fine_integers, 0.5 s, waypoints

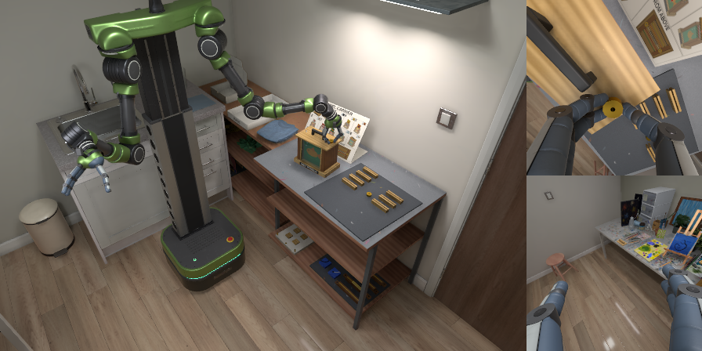R 473 -557 499, 71 -50 -50, -57 -82 0, 126, tips 0 -75 146, 12 74 147, -12 74 147. L 505 641 209, 0 0 -100, 58 82 0, 16, tips 0 17 145, 12 -16 146, -12 -16 146. Base. Camera 1652 -627 1331, -64 45 -63, 60 80 -4
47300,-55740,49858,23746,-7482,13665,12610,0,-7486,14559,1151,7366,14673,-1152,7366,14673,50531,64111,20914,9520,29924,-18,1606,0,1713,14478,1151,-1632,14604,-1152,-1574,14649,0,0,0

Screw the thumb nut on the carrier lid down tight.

47248,-55744,49866,23742,-7490,13681,12610,0,-7483,14560,1151,7361,14675,-1152,7361,14675,50389,64087,21003,-3345,31213,-109,2691,0,2297,14542,1152,-2249,14627,-1151,-2154,14695,-1,12,2
